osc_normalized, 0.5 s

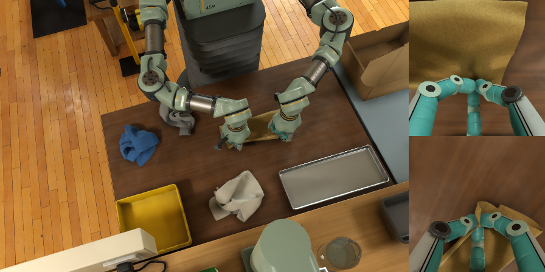R 575 -93 821, 0 0 -100, -100 0 0, 2, tips 0 -6 147, 9 6 147, -8 6 147. L 589 80 819, 0 0 -100, -51 86 0, 1, tips 0 4 146, 10 -6 140, -6 -9 146. Base. Camera 1037 -252 1953, -42 5 -91, 27 96 -7

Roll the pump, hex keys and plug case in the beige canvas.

[-0.001, -0.001, -0.007, -0.001, -0.020, 0.001, 0.64, 0.000, -0.007, 0.006, 0.010, 0.004, 0.010, -0.003, 0.005, 0.011, 0.002, 0.001, -0.008, 0.004, -0.021, 0.000, 0.81, 0.000, 0.005, 0.007, 0.004, -0.004, 0.008, -0.007, -0.003, 0.007, 0.000, 0.000, 0.000]
